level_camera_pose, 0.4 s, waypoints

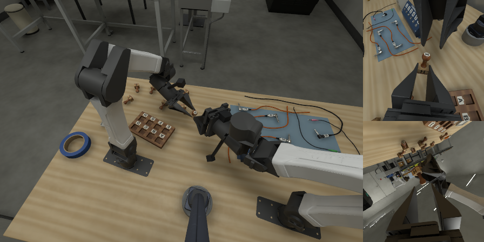R 66 480 335, -51 18 84, -85 -22 -47, 37. L 39 505 383, 68 59 -44, -67 26 -70, 24. Camera 1453, 0 83 56, 100 0 0
R517620334449518584415478453037 L510626346568559456433526430024

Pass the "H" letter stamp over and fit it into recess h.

R512622341448518584415477452034 L510626346568559456433526430022
